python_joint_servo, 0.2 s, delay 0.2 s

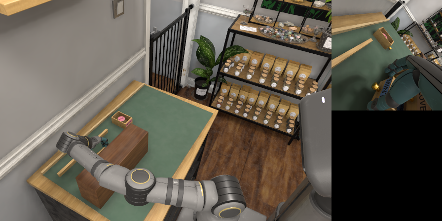R joints -31 85 -79 44 37 85 84, 602 -47 82, -8 -7 -99, -7 -99 8, 66, tips 13 0 105, 18 78 106, 4 78 106. Torso joints 482. Base. Camera 100 429 939, 29 -68 -68, -89 -45 7
arm.servo_j([-0.541, 1.487, -1.376, 0.772, 0.645, 1.475, 1.470])
arm.gripper.move(0.066)
arm.move_thumb(0.013, 0.000, 0.105)
arm.move_index(0.018, 0.078, 0.106)
arm.move_middle(0.004, 0.078, 0.106)
torso.move(0.482)
base.move(0.000, 0.000, 0.000)

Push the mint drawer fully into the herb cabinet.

arm.servo_j([-0.577, 1.475, -1.371, 0.876, 0.670, 1.234, 1.226])
arm.move_middle(0.004, 0.079, 0.106)
torso.move(0.479)
